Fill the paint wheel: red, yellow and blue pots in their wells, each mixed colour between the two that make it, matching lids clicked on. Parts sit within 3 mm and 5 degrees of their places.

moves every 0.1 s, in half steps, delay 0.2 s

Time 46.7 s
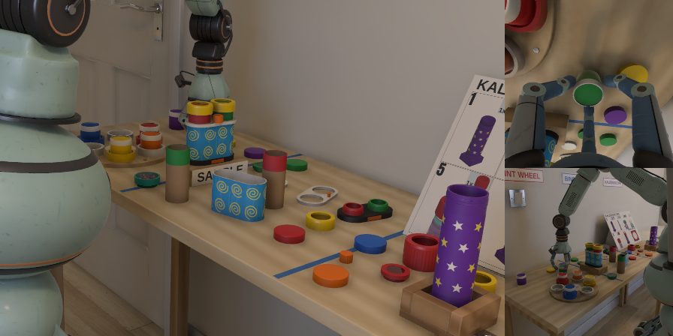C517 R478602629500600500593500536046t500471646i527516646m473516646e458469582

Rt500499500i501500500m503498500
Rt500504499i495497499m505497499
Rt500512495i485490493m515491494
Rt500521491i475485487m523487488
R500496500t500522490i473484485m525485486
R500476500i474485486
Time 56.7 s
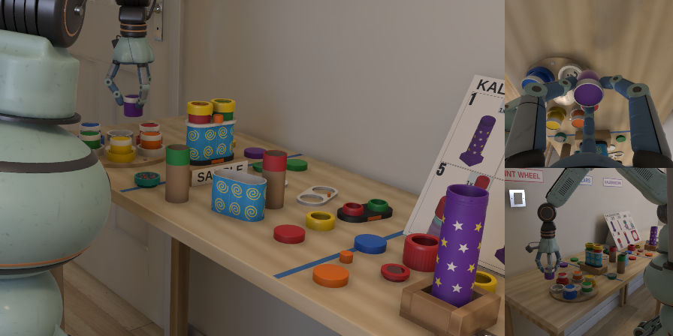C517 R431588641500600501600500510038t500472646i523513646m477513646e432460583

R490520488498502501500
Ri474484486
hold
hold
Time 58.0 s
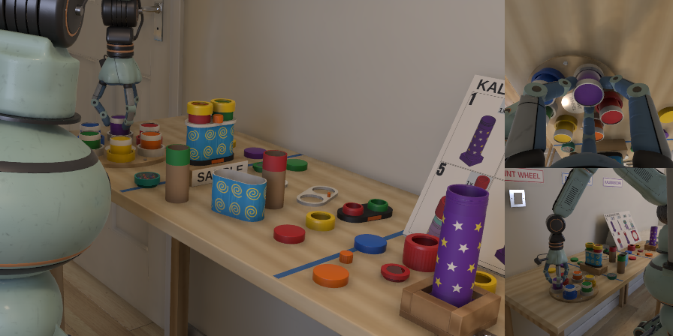C517 R428599637500600500600500509038t500472646i523513646m477513646e431465588

hold
R500502500
hold
Rt500517494i480487490m519488490
Rt500506498i493495497m507496497
R500500500t500499500i501500500m499500500
Rt500497500i503502500m497501500
Rt500496500i503502500m497502500
hold
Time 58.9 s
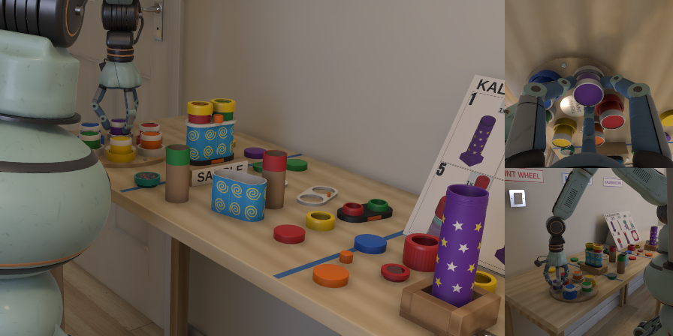C517 R428600637500600500600500509043t500470646i525514647m475514646e431465588

Rt500499500i503502500m497502500
hold
Rm498501500
hold
Rt500499500
hold
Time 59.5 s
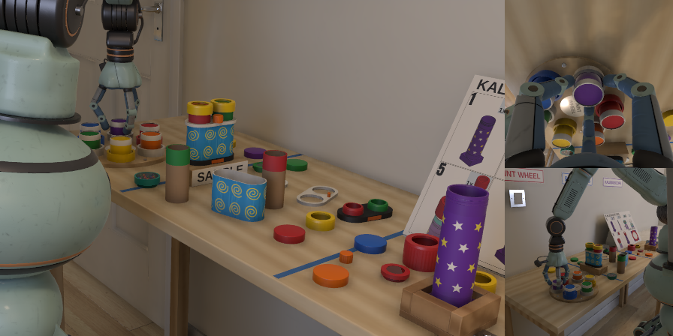C517 R428600637500600500600500509051t500467646i529517647m471517646e431465588

hold
R500476500t500488500i510506500m489506500
R500450500t500487500i511507500m488507500
R500424497i510506500
R503408495499498498500
R514406480
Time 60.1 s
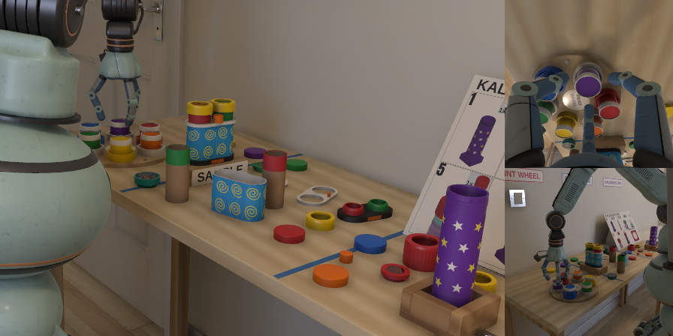C517 R428590637500600500600500509073t500455646i538522647m461522647e431459582

R527414461498498501500
R543430442498496501500
R552448429500494500500
R557468422499494498500
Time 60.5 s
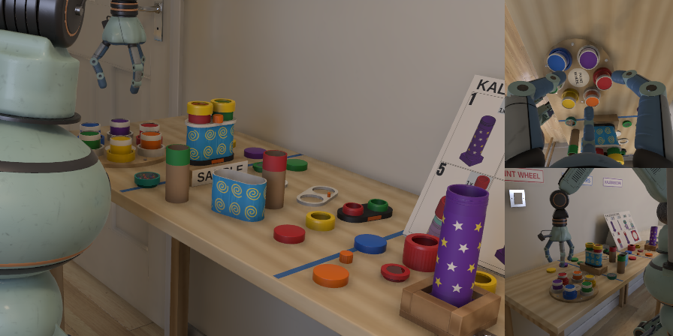C517 R434571629500600500599500511077t500454646i540523647m460523646e433446568

R560480417499494498500
R562488415497492500500
R563492417497492500500
R563494417499492498500
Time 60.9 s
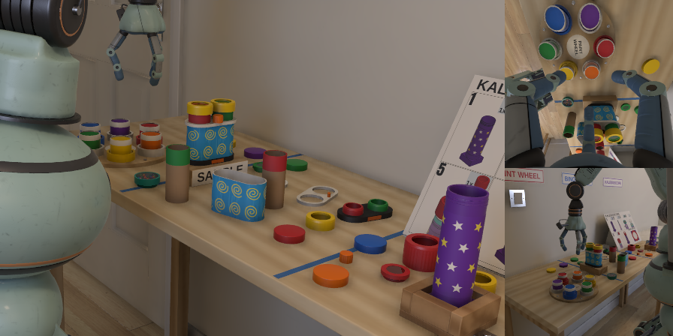C517 R447566611500600500599500516077t500454646i540523647m460523646e437438553

R560494417499492498500
R560494417499492498500
R562494415499492498500
R563494414499490498500
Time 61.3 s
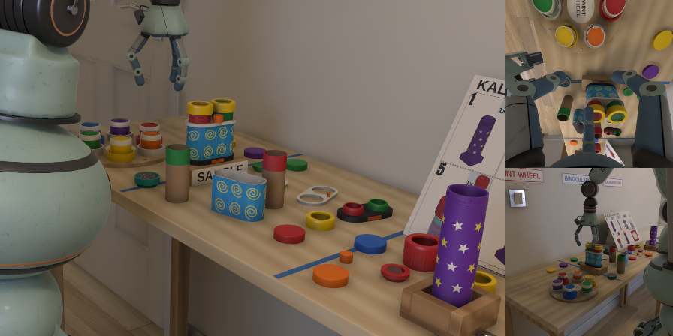C517 R460564593500600501597500522077t500454646i540523647m460523646e438434541

R565494416499490498500
R565494416497490500500
R565492413497490500500
R565492413499490498500
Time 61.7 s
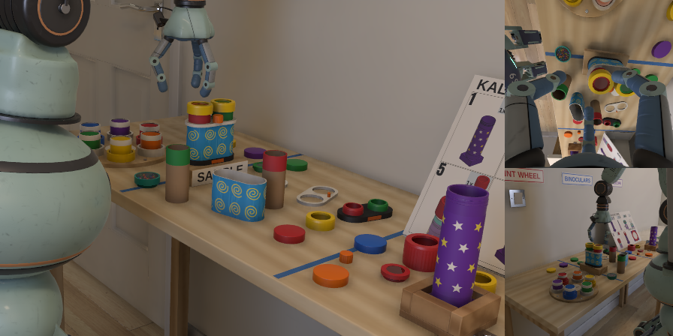C517 R474563574500600501596500530077t500454646i540523647m460523646e438432533

R563494414497492497500
R562494415497492497500
R565494416497490500500
R566494414497490500500
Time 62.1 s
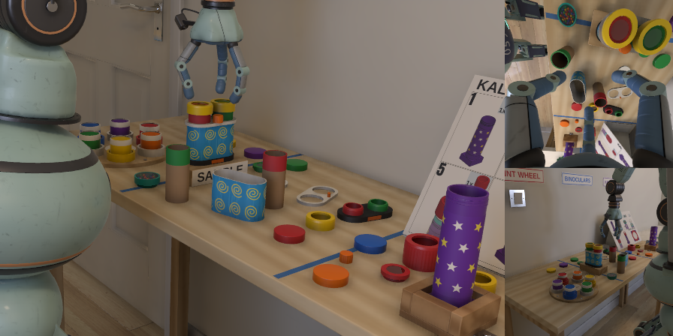C517 R488561555500600501593500536077t500454646i540523647m460523646e439431528

R565494416499492498500
R565496413497492497500
R565500413496492498500
R563512417497494500500
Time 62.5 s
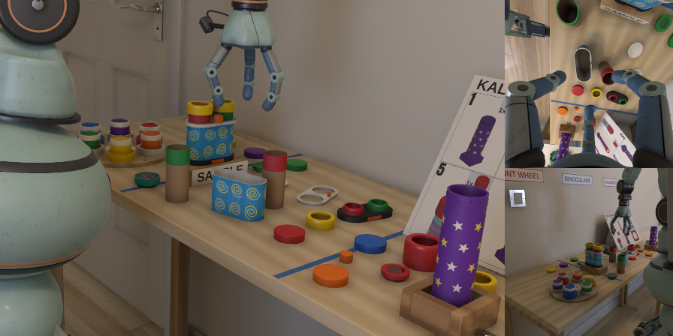C517 R502560536500600501591499542077t500454646i540523647m460523646e444432527

R563528417499494498500
R555550426499494498500
R547568438497496500500
R536586456
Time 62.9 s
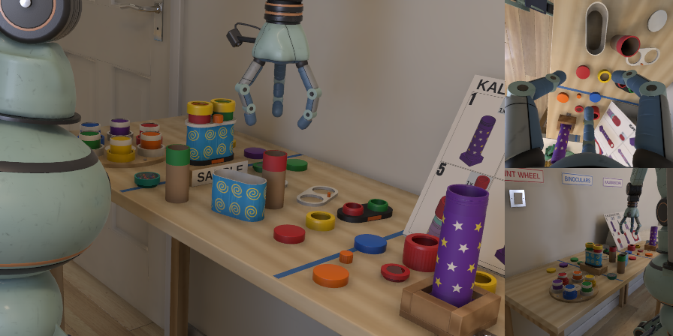C517 R514566519500600501588500547077t500454646i540523647m460523646e458437523

R523600472499498498500
R514604485
R506600495
R502580499
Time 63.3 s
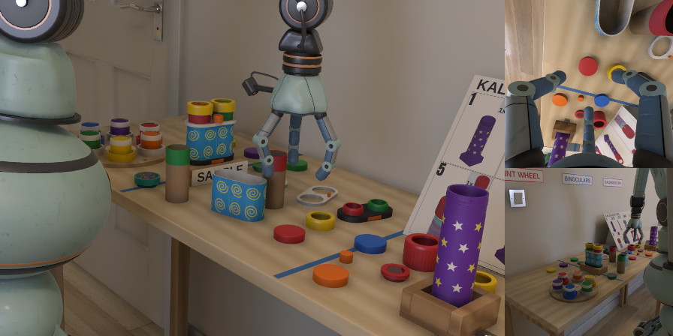C517 R520586512500600500588500548077t500454646i540523647m460523646e477448520

R500556500
R500530500
hold
hold
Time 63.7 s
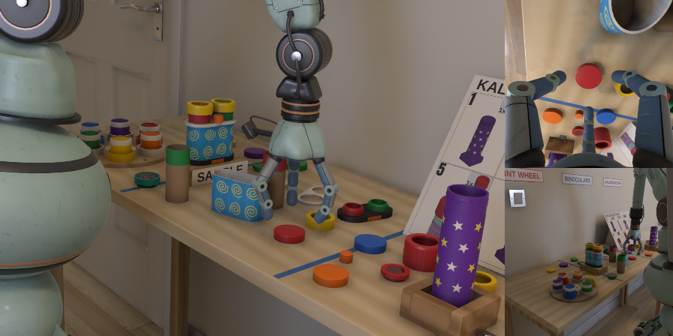C517 R520599512500600500588500548077t500454646i540523647m460523646e486456520

hold
R500512503500498500500t500505500i496497500m504497500
R498524504
R497530503i496498500m504497500
R498530501t500504500i495498500m504498500
